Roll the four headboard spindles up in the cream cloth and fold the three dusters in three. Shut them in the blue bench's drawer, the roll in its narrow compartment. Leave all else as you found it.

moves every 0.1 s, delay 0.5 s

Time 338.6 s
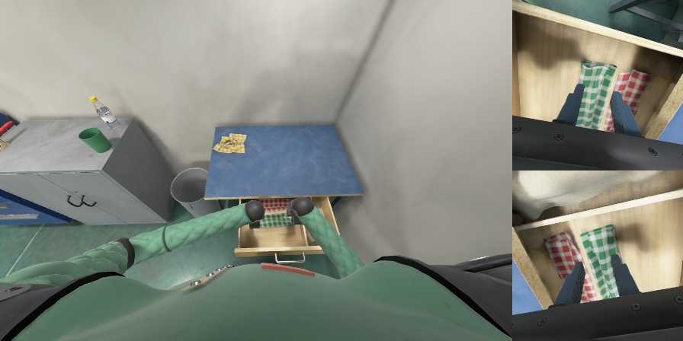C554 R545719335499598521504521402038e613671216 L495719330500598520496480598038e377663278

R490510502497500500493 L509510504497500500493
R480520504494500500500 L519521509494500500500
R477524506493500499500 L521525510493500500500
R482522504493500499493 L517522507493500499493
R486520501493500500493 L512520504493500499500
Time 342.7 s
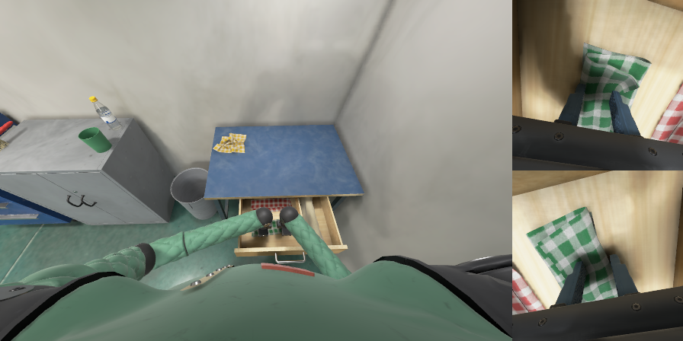C554 R536745323500600500504500400036e602675218 L506745322500600500496500600036e391670275

R500499492 L499500491
R500499494 L499500493
R499499495 L499500495
R499499496 L499499496
R500496498e496500498 L499497498
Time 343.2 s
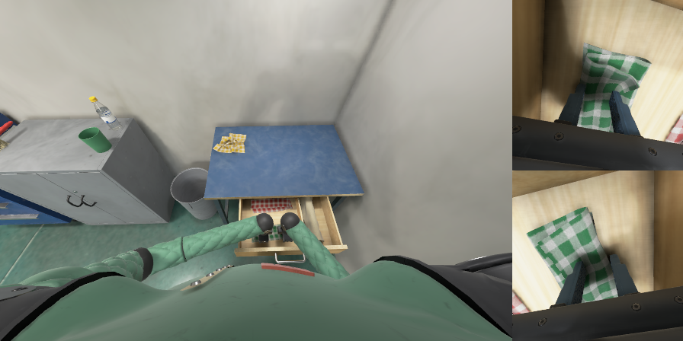C554 R536745316500600500505500400036e604673212 L506745316500600500496500600036e390671271

R500493499e497500499 L500494499
R499489499 L500489499
R500485500501500500497 L499485500501500500497
R501482503504500500500 L498482504504500500500
R502480507507500500496 L497480507507500500496
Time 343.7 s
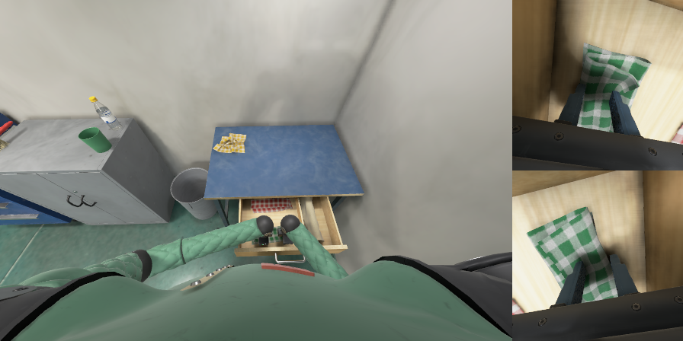C554 R536745313500600500504500400036e605672210 L506745313500600500496500600036e389671270

R503478513509500500500 L495478511509500500500
R504474519510500501500 L493475516510500501500
R505471523510500501500e505500505 L492472521509500501500
R506471523509500500500 L491471522509500500500e490491515
R504481514505500500497 L494481514
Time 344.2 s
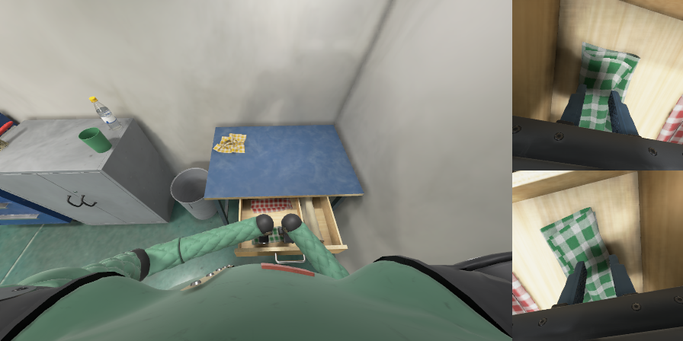C554 R536738314500600504504504400032e606672208 L506738314500600504496496600032e388670270

R501491506502500500497 L497492505502500500500
L499498500
hold
R500501502501500500496 L499500502501500500494
R500509521505500500500 L498509520505500500500
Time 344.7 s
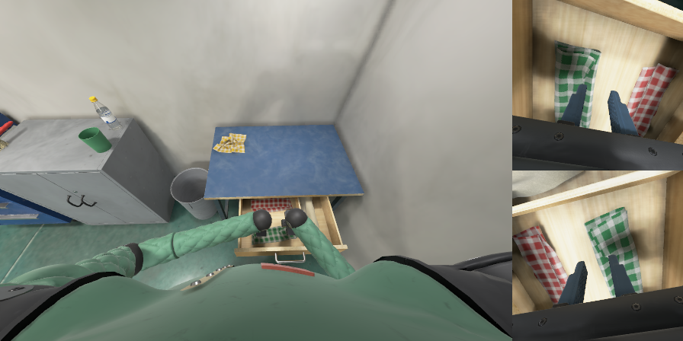C554 R539724325499598520504520402029e609670209 L502725323500598520496480598032e383667274

R500517542509500500496 L496517540509500501493
R500519549511500501500 L496520547511500501493
R499518545511500501495e489508520 L496518543511500500493
R499516537511500501500e488507514 L497515535511500500495
R498513529511500501500 L498513527511500500500
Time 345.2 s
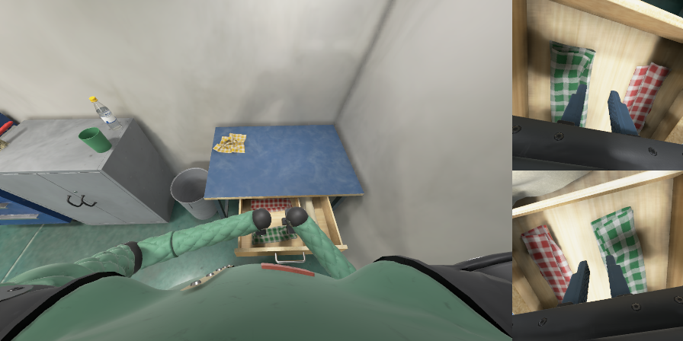C554 R539725327499598522504522403025e610670210 L502725326500598522496478598032e382666276

R499511524508500500500 L499512521
R499510519 L499510517503500500500
R499509514 L499509513
R499509510 L499509509
R499508504 L499508504
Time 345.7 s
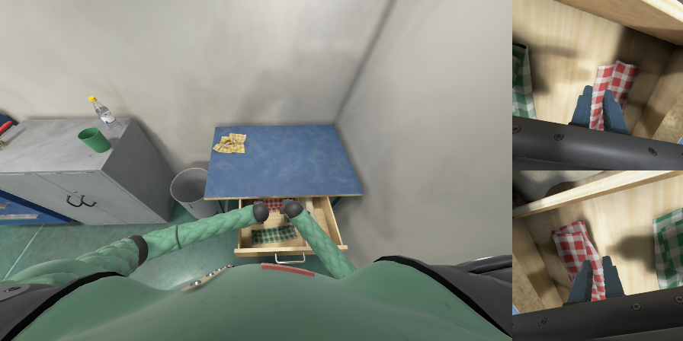C554 R539735349498592539504539408016e606674219 L500735347498592539496460592016e385665280

R499508501 L500506500
R499507500 L500506499
R499506500 L500504499
R500503498499500500500 L500502497
R500501494 L500500494
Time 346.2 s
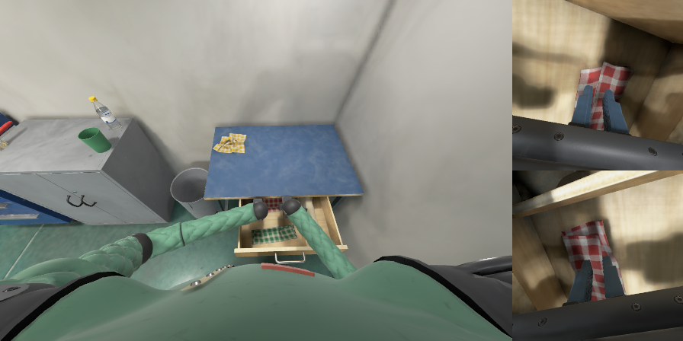C554 R539740358498590545504545411016e603676225 L500741355498590544496456590016e387666282

R500499489 L500500490
R500499484 L500500486
R500499482 L500500484
R500499481 L500500483
R500499482 L500500484e497500496
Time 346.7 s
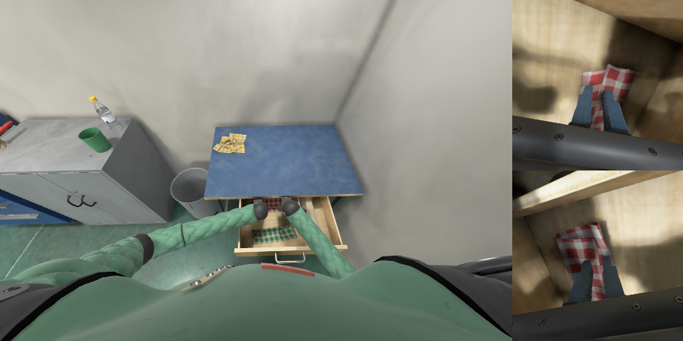C554 R539743358499589545504545411016e602676225 L500743355498590544496456590016e388666282

R500499484 L500500486
R500500488 L500500489
R500499491 L500499492
R500496495498500500500e498501500 L499497495498500500500
R500493498496500500500 L499493497496500499500
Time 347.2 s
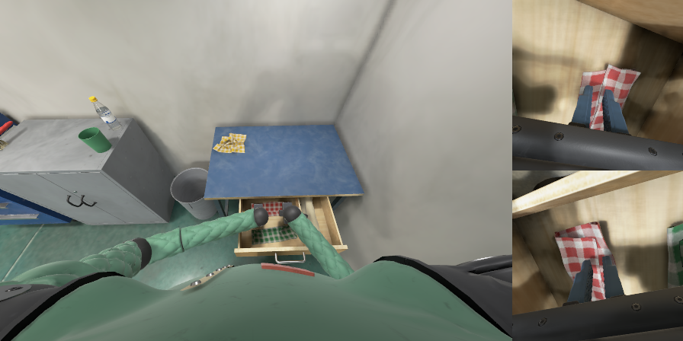C554 R539743350498590544504544410016e604675220 L500743348498590544496456590016e387667279

R499490499495500500500 L499490498495500499500
R500489499495500499503 L500490498495500500503
R500492497491500499500 L500493497492500500500
R501495495488500499506 L500495496488500499506
R501496495486500500500 L499496496486500499500
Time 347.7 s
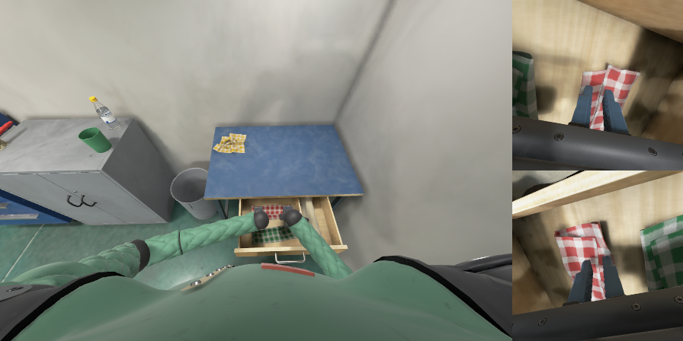C554 R540743345498591542504542409016e605673215 L500743344498591542496458591016e386667277

R502496494486500500503 L499497494485500499503
R502497493486500499500 L498497493486500499500
R503497493486500499503 L498497492486500499503
R503498492486500499500 L498498491486500500500
R503498493487500499500e492504517 L499498493487500500500
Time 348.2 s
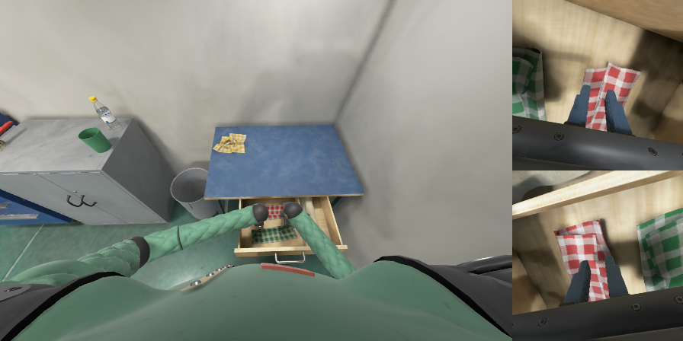C554 R540739344499596527504527404022e605674221 L500739342499596527496473596022e386666280

R502498495491500500500 L500498495492500499500
hold
hold
L499498499500500500500
R499500500 L499499500500500500503
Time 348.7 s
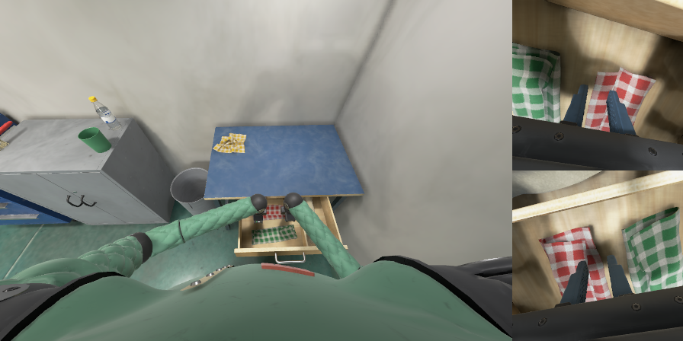C554 R541738340500600502504502400028e605676229 L500739339500600501496499600028e387665283

R499504502501500499500 L499504503501500500500
R499508504502500499497 L499508505502500500500
R500509504502500500500 L499509504502500500500
R500508502502500501500 L499508503502500500500
R500507501502500500500 L500507501
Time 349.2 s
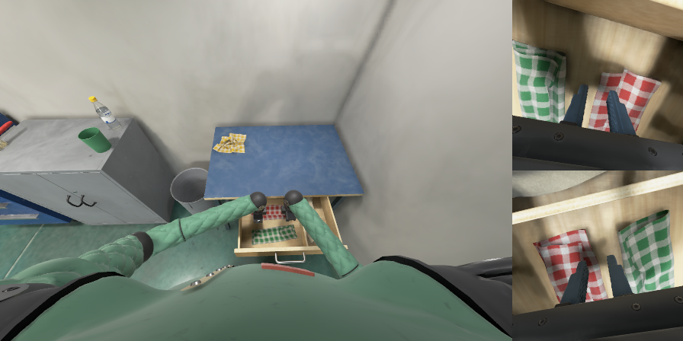C554 R542738340500600497504497400028e603676231 L500738338501600496496504600028e388665283

R499507499 L500507499
R499505499 L500506499
R499503500 L499504499
R500501500
hold
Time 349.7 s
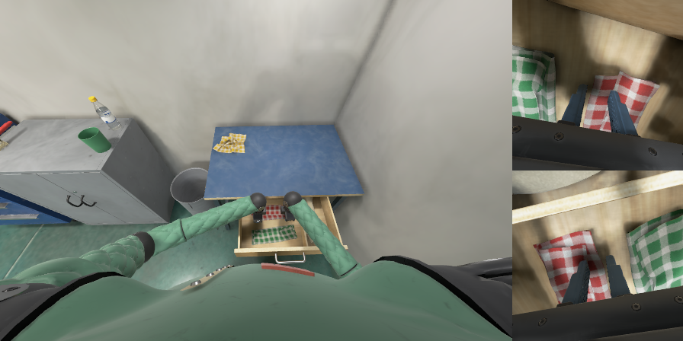C554 R542743341500600499504499400025e603676232 L499743340501600499496501600031e389666283

R500501499500500500497 L499501499500500500496
hold
R500500500500500500493 L499501500500500500493
L499501501
R500500500500500500497 L499501501500500500495
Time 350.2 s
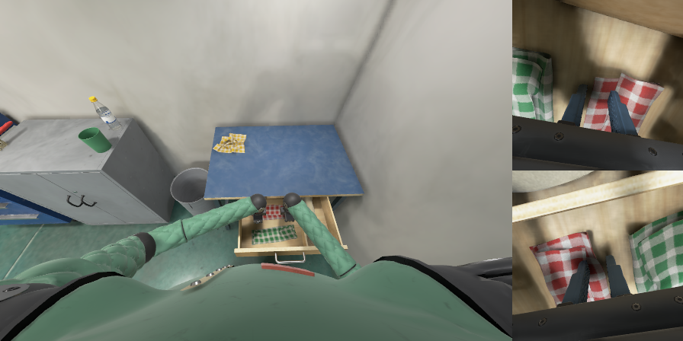C554 R542745342500600500504500400025e602676232 L500745340501600500496500600031e390666283

R500500501 L499501502
R500500501499500500496 L499501502500500500496
R500500502 L499501503
R500501502500500500497 L499501503500500500496
R500501501 L499501503
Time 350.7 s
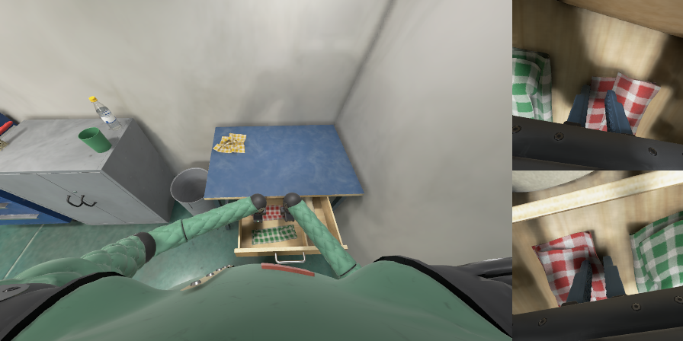C554 R542745342500600501504501400015e602676232 L500745341500600500496500600018e390666283

R500501501500500500497 L499501502499500500497
R500501501 L499501502
R500501501 L499501501500500500500
R500502501 L499501501
R499501501500500499497 L499501501
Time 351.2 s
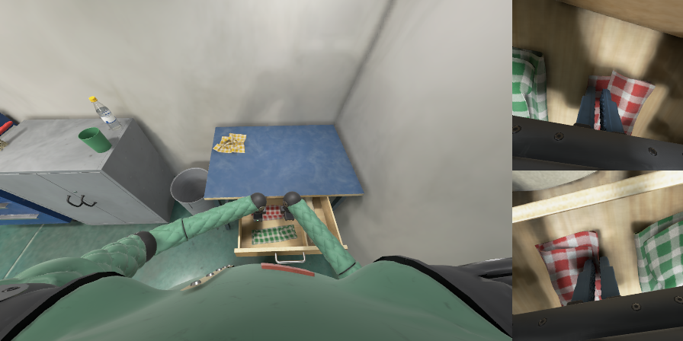C554 R542745343500600500504500400009e602677233 L500745342500600500496500600009e390666284

hold
hold
hold
hold
hold
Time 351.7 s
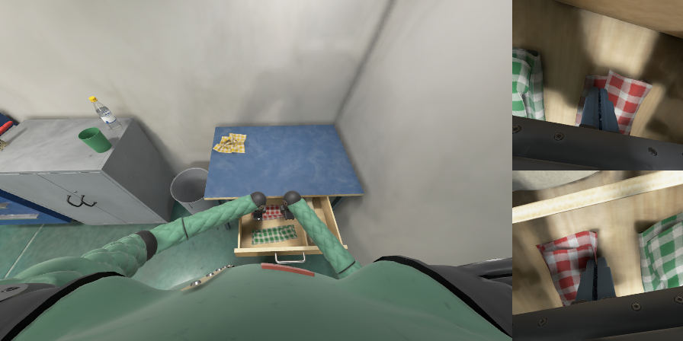C554 R542745344500600500504500400002e602677234 L499745343500600500496500600001e391666285

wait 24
L499495499500500500506
L499491499500500500517
L500492497
L500495493501500500514
L500498491502500500500
L500499491502500500500
L500502495
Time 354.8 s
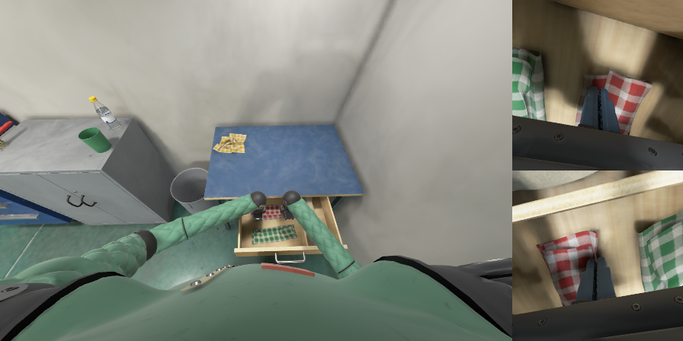C554 R542745345500600500504500400002e602677235 L499744343500600500496500600014e390666285

L499505498
L499506499
L500506499
hold
hold
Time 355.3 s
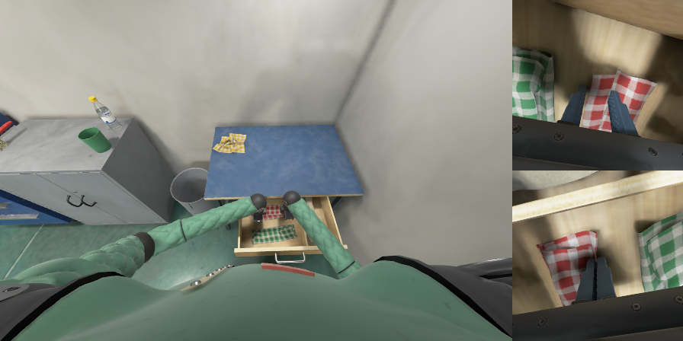C554 R542745345500600500504500400002e602677234 L500743340500600502496498600032e389666283

L499501499500500500495
L499501500
hold
hold
L499501500500500500496
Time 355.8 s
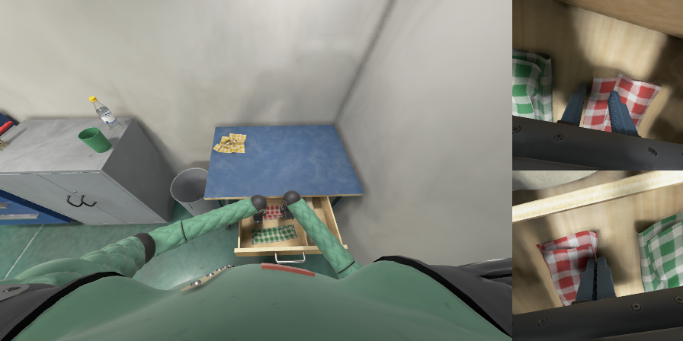C554 R542745345500600500504500400002e602677235 L500745340500600502496498600032e390666283

L499501501
L499501501500500500495
L499501502
L499501502500500500495
L499501503
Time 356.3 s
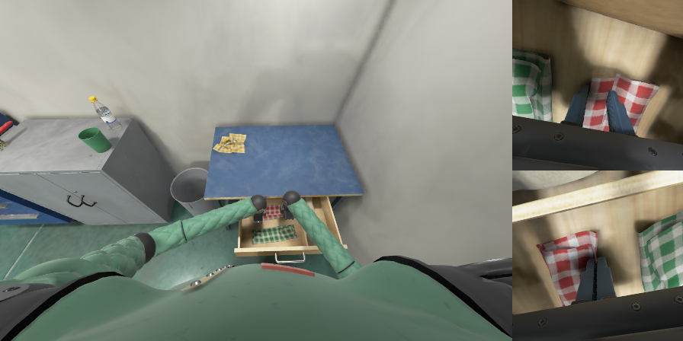C554 R542745345500600500504500400002e602677235 L500745341500600503496497600023e390666283

L499501503500500500496
L499501503
L499501503499500500496
hold
L499501502500500499497
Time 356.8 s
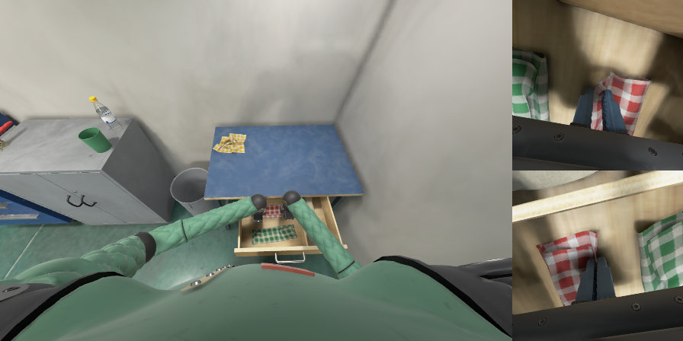C554 R542745345500600500504500400002e602677235 L500745342500600503496497600014e390666284

hold
hold
hold
R500495498501500500500 L499496499500500501497
R500489497502500500500 L499490498
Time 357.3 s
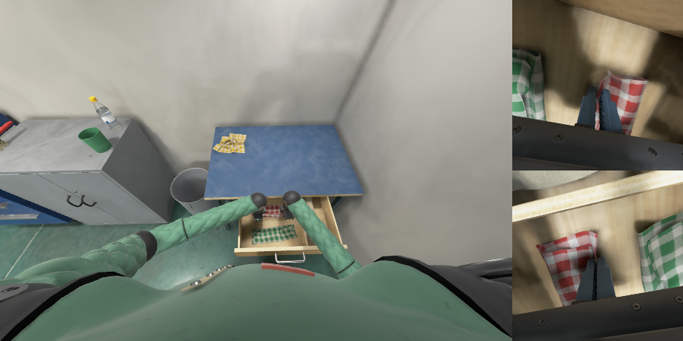C554 R542745345500600500504500400002e602677235 L500745343500600502496498600004e390666285

R500484498502500500500 L499484497501500500500
R500482498502500500500e500499497 L499482497
R500480498503500500500 L499480497503500500500
R499478499505500500500 L499479499504500500500
R499477500505500500500 L500477499505500500500e494495505
R499476500505500500500 L500476499505500500500
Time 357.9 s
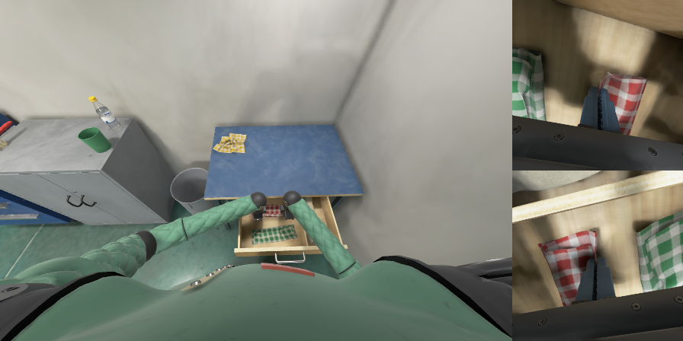C554 R542743344500600502504502400002e603676233 L500743343500600502496498600003e390666284

R500475500505500500500 L500475499505500500500
R500475500504500500500 L499475499505500500500
R500475500504500501500 L499474500505500501500
R499476500505500501500e502500498 L500476500504500501500
R499476500505500500500e500500499 L500476501504500500500
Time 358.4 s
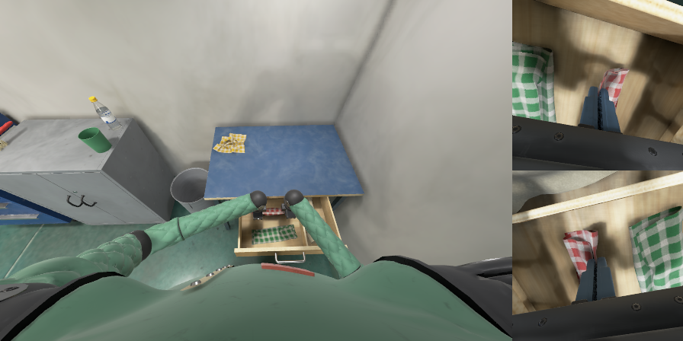C554 R542733344500600508504508400002e605675230 L499733343500600508496492600003e386664285

R499476501504500500500e500500502 L499476501504500500500
R500476503504500500500 L499476503504500500500
R499477504504500500500 L499478504504500500500
R499477505503500500500 L499478505504500500500
R500477506503500500500 L500477505504500500500
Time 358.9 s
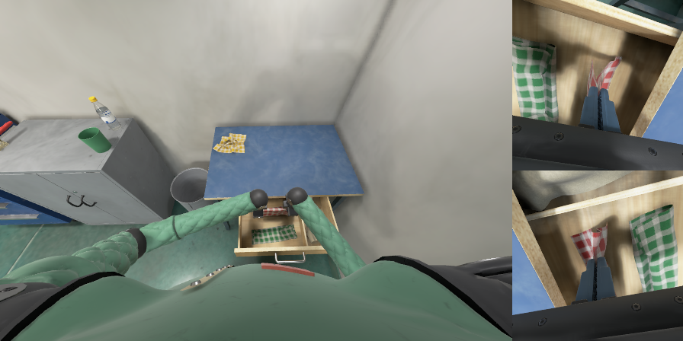C554 R542720344499599516504517401002e608674228 L499720343499599516496484599003e383662286

R500477507504500500500 L500477506503500501500
R499479506504500500500 L499480506503500501500
R499487503 L499487504
hold
hold
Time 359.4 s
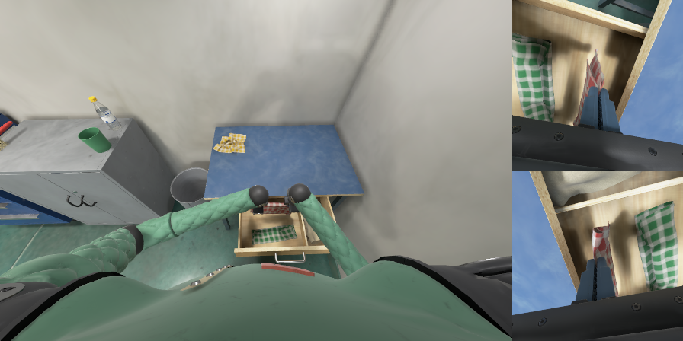C554 R541708346499597523504523403002e609674229 L499708345500597523496477597003e382660289

hold
hold
hold
hold
hold
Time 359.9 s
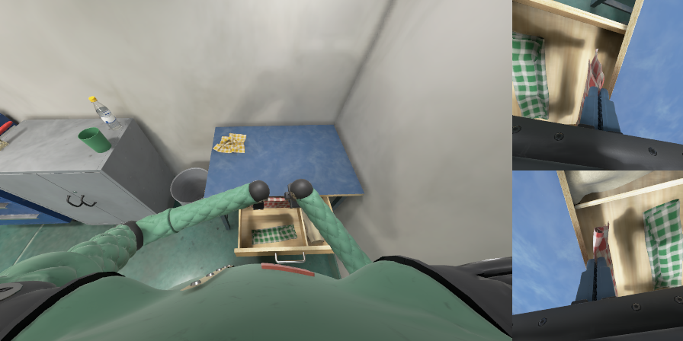C554 R541700349499596527504527404002e610673231 L499700347499596527496473596003e382659291

hold
hold
hold
hold
R499499509e492504511 L499499509
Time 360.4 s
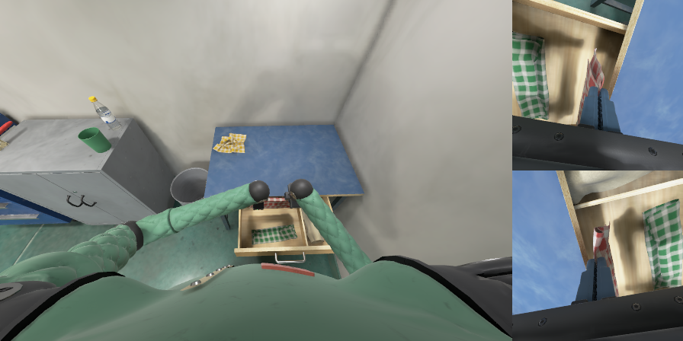C554 R541700349499596527504527404002e610673231 L499700347499596527496473596003e382659291

R498499520499500500500e489505521 L498499519
R498500525e489504527 L498500525499500499500
R498501525499500500500e491503527 L498500525498500499500
R498501525499500500500e491504527 L499501525
R498500524499500500500e490503528 L499501524499500500500
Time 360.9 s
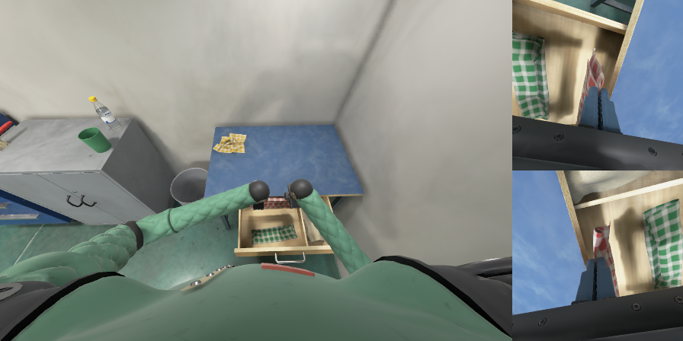C554 R541700349499596527504527404002e610673231 L499700347499596527496473596003e382659291

R499501524498500500500e490502528 L498500525498500500500
R499501525498500499500e489501530 L498501526498500500500
R498502526498500499500 L498503526498500500500
R497503527498500500500 L498503527498500500500
R498503528497500500500 L498503528497500499500
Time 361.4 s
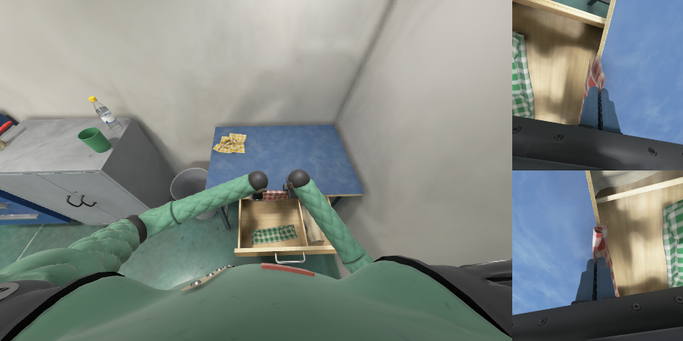C554 R541701361499597525504525403002e606675242 L499701359499597525496475597003e384657296

R499503528497500500500 L498503527497500499500
R498503527498500500500 L498503527498500500500
R498503527498500500500 L498503528498500500500
R498503527498500500500e485497530 L498503526498500500500
R498502526498500500500e485496529 L498503526498500500500
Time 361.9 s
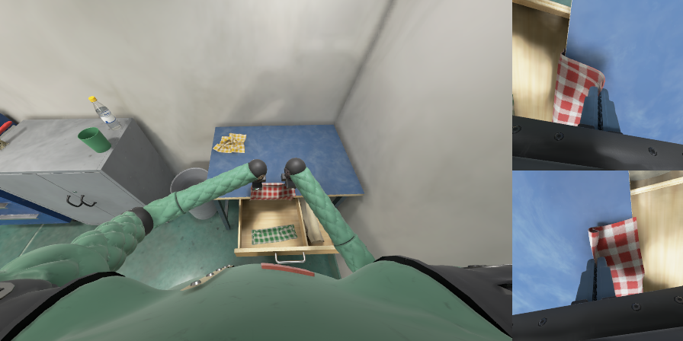C554 R540703375499598521504521402002e601676256 L498703374499598520496480598003e388654303

R498503527497500500500e485495532 L498503528497500500500
R498503528497500500500 L498503528497500499500
R498502529498500500500 L498502528497500499500
R498502528498500499500 L498502528498500500500
R499502522497500499500 L499501522498500500500
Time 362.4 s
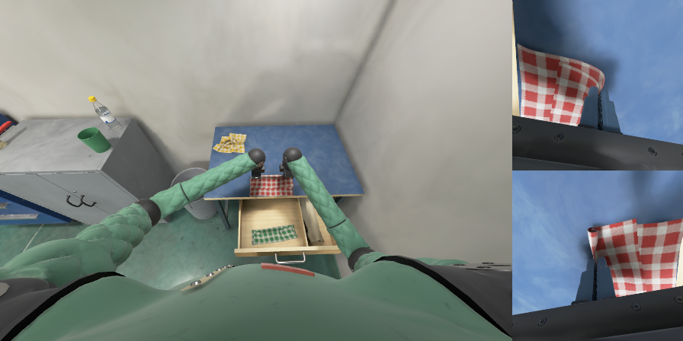C554 R540705389500599516504516401002e596674270 L498706387500599515496485599003e393651310

R499500516497500500510 L498501516497500500510
R499499510499500500508 L499500509498500500507
R499499505500500500518 L500499505500500500517
R499499502 L499499502
R499499502500500500520 L499499502500500500520
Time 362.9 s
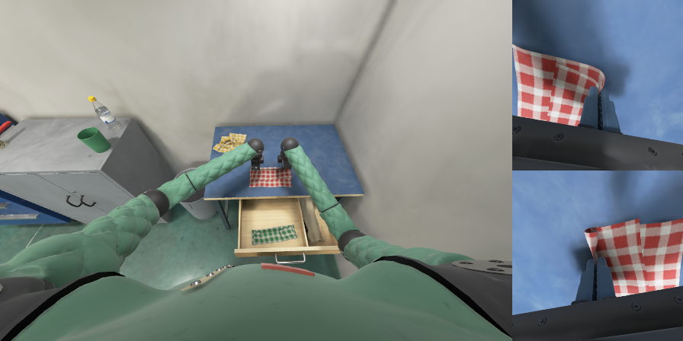C554 R539708405500600510504510401002e590671285 L497708404500600509496491599003e400648317

hold
R499498501500500500504 L499498501500500500504
R499492500 L499492500
R500484499500500500504 L499484499500500500504
R500480499499500500500 L499480499499500500500
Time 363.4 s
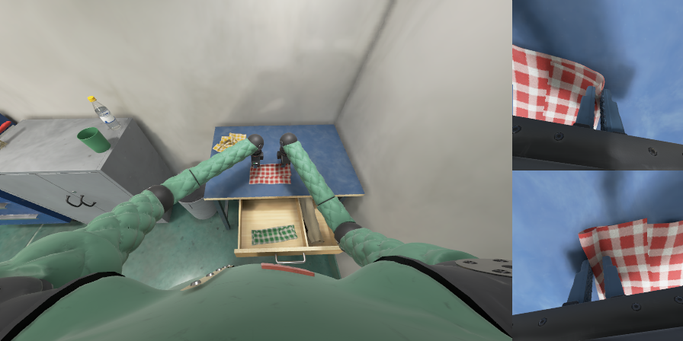C554 R539709411500600507504507400020e588669291 L497709409500600507496493600013e403646320

R500480498 L499480498
R500485495499500500500 L499486495498500500500
R501492491498500500500e496500502 L500493490
R502496484498500500500 L500496483498500499500
R504497476498500499500 L499497476
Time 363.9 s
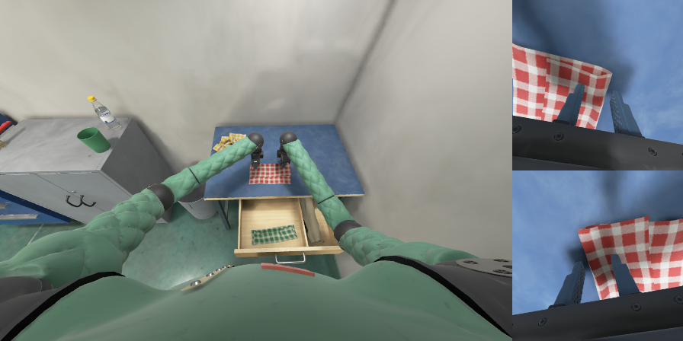C555 R539706411500600507504507400038e588669292 L497706410500600506496494600038e403645321

R506498468498500499500 L498497469498500500500
R507497463498500500500 L498497463
R508498459498500500500 L498498458498500500500
R509499458498500500500e510507472 L498499457
R505499473 L498499473
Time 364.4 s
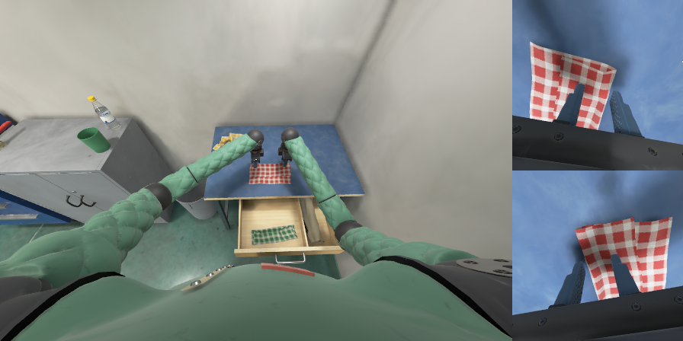C555 R540700408499600504504504400038e589669291 L497701406500600503496497600038e401645320

L500499490499500500500
R500499500
hold
hold
hold
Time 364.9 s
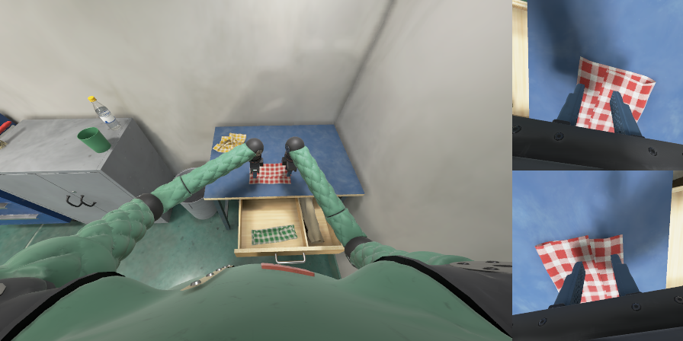C554 R544700389500600501504501400038e596673276 L496700387500600501496499600038e393650312

R499497497 L499497497
L499497497
hold
hold
hold
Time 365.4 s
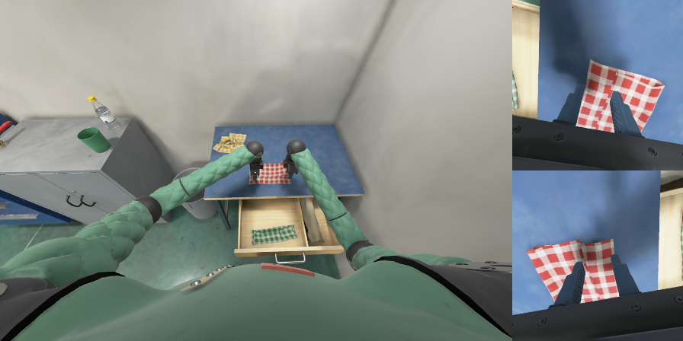C554 R544700387500600500504500400038e596673274 L496700385500600500496500600038e393650311

R498507500 L497508502500500500497
R497515501501500500497 L494518504501500500495
R496517502502500500500 L494520504502500500500
R497515502 L495517503
R498514500 L498513501
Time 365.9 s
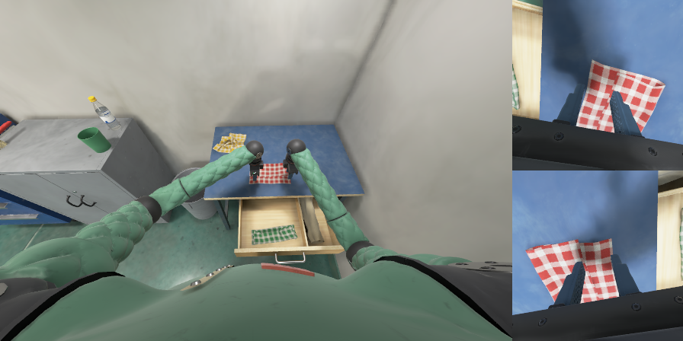C554 R544700387500600500504500400038e596673275 L496700384500600500496500600038e393650311

R499512499 L499511499
R499510499 L500508499
R500507499 L500505499
hold
R499500499501500500496 L499500499500500500495
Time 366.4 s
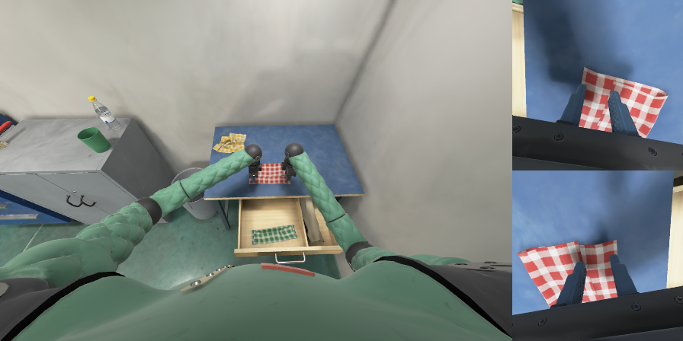C554 R543707388500600501504501400035e596674273 L494708386500600501496499600033e393651310

L499500500
R499500500500500500493 L499500500500500500493
R500500501500500500494 L499500501500500500495
R500500502500500500493 L499500502500500500493
R499500503 L499500503
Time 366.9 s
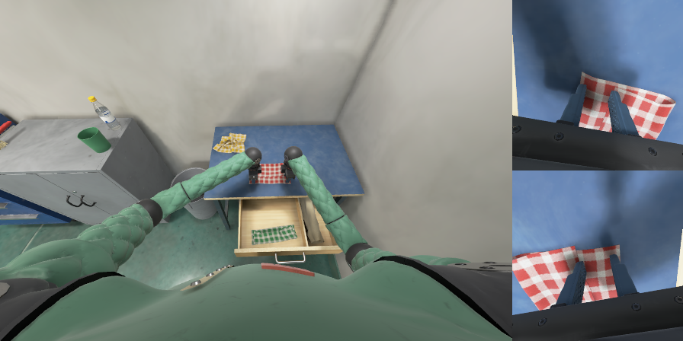C554 R543712388500600502504502400035e595674273 L494712387500600502496498600033e393652309

R499500504500500500493 L499500503500500500494
R499500504 L499500504
R500500504500500500496 L499500503500500500497
R499500504 L499500503
R499500503500500500497 L499500503500500500497
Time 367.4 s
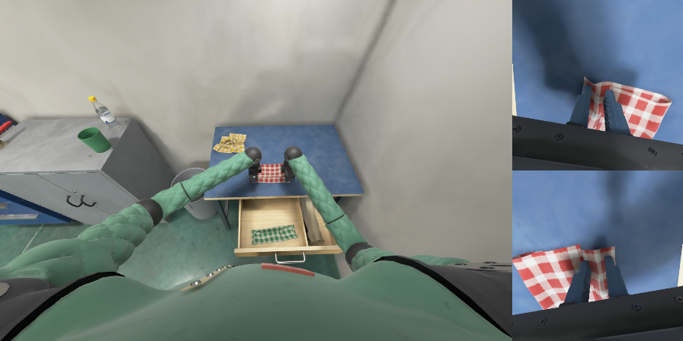C554 R543712389500600502504502400021e595674273 L494712387500600502496498600019e394652310

R499500502
R500500501500500500497 L500500501
hold
R499500500500500500505
R499500499500500500497 L499500499500500500497
